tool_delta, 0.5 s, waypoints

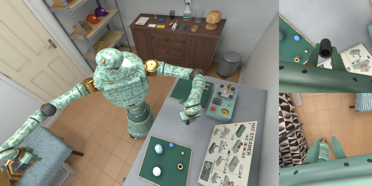R -835 795 122, 0 100 0, -92 0 40, 32. L 157 858 325, 0 100 -1, 97 0 24, 28. Base. Camera 1072, -16 81 56, 98 19 0

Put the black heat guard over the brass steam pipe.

R500500500 L569680475501500512494 B500500500
